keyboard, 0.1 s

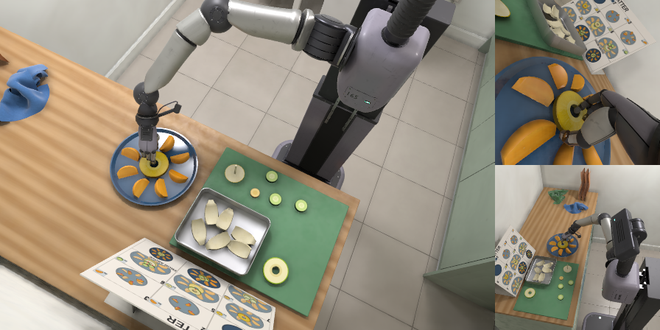R -198 985 484, 0 100 -2, -3 -2 -100, 24, tips 12 14 105, 12 65 105, 5 37 62, -8 34 55. Base. Camera 1016, 9 90 42, 100 -10 0

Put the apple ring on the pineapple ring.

> r1
